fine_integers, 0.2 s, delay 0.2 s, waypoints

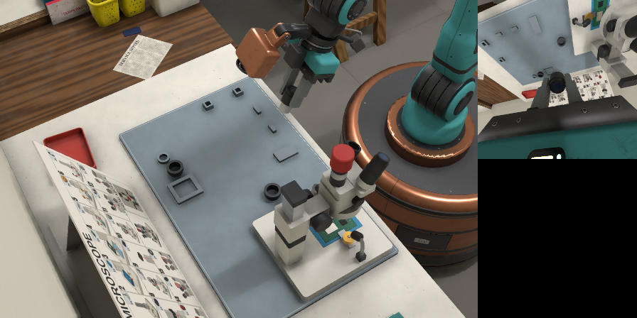R 660 89 274, 37 -1 -93, 8 100 2, 29. Camera 1164 743 1183, -30 -51 -80, -85 53 -2
66000,8865,27440,1096,27595,13,2860

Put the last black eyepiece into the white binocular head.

61084,16318,29594,723,27052,99,0
